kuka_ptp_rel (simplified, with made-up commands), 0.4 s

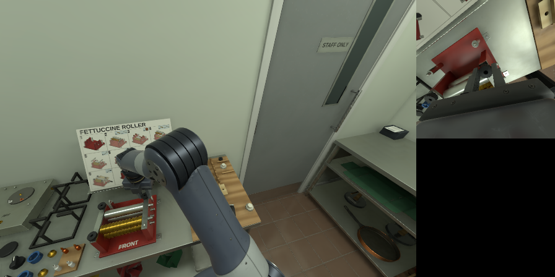R joints -37 44 73 0 63 50, 475 307 144, 0 0 -100, -23 -97 0, 29. Torso joints 568. Base. Camera 26 133 749, 78 -20 -59, -25 -97 0

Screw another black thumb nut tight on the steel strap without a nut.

PTP_REL {A1 0.05, A2 0.21, A3 -0.13, A4 0.15, A5 0.13, A6 44.64}
GRIP(15.6)
